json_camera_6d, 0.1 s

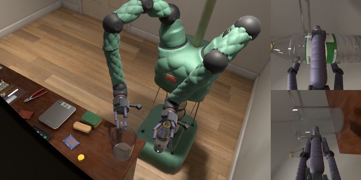R -61 178 1115, 10 78 -61, -58 55 61, 32. L 134 231 1047, -25 68 -68, -55 48 68, 82. Camera 1034, 8 -69 -72
{"right": {"position": [-0.061, 0.178, 1.115], "rotation": [-0.811, -0.292, -0.507, -0.576, 0.547, 0.607], "gripper": 0.032}, "left": {"position": [0.134, 0.231, 1.047], "rotation": [-0.794, -0.550, -0.258, -0.553, 0.479, 0.682], "gripper": 0.082}}

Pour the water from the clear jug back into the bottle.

{"right": {"position": [-0.059, 0.188, 1.122], "rotation": [-0.811, -0.293, -0.507, -0.576, 0.551, 0.603], "gripper": 0.000}, "left": {"position": [0.134, 0.230, 1.047], "rotation": [-0.793, -0.551, -0.259, -0.555, 0.479, 0.680], "gripper": 0.073}}
